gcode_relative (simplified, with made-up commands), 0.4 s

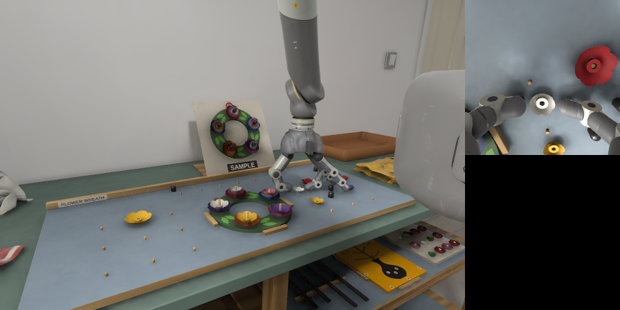R 547 -235 25, -1 0 -100, -48 -87 0, 38, tips 0 -32 158, 30 122 159, 0 29 161, -30 125 157. Base. Camera 79 352 327, 77 -58 -27, -60 -80 0

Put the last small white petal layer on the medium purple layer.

G91 G1 X0.3 Y0.4 Z-3.7 A0.0 B0.0 C0.0 S35.6
M100 (thumb) 0.0 2.4 0.0
M100 (middle) 0.0 -2.5 -0.2
